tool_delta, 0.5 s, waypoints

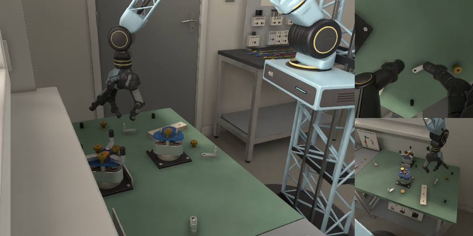R -182 454 1085, 0 100 0, -92 0 40, 34, tips 0 -30 176, 30 124 157, 0 28 178, -30 125 157. Base. Camera 562, 1 40 92, 100 -2 0

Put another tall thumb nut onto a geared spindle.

R450634544501501478501t500500500i500500500m500500500r500500500
